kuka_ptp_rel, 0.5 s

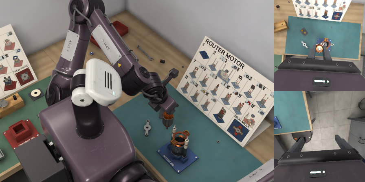R joints 4 141 -7 97 -81 51 96, 368 -492 338, 0 0 -100, 0 -100 0, 110. L joints 147 18 -100 128 -73 23 23, 377 21 290, 44 2 -90, 5 -100 0, 23. Torso joints 735. Base. Camera -169 -537 1269, 38 53 -75, 81 -59 0

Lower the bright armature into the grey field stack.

R: PTP_REL {A1 0.22, A2 0.05, A3 0.10, A4 0.25, A5 -0.09, A6 -0.01, A7 0.16}
L: PTP_REL {A1 -3.09, A2 -7.76, A3 -2.05, A4 -9.91, A5 1.37, A6 -2.11, A7 -2.50}
L: GRIP(0.4)
